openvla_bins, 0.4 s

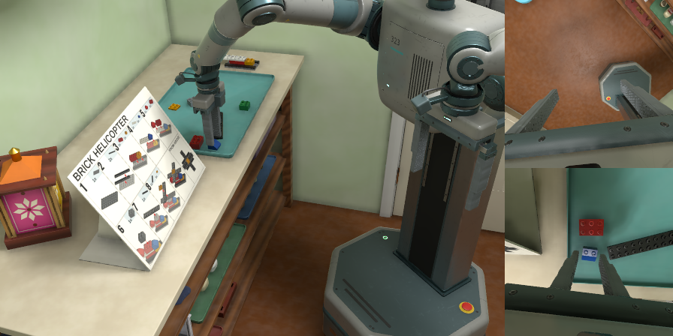R -121 -96 1673, 5 80 60, 36 -57 74, 42. L 364 28 1026, 5 80 60, -51 -50 70, 128. Base. Camera 1757, -5 -80 -60

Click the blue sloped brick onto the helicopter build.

129 136 134 128 127 127 84 128 128 128 128 128 128 255 128 128 128
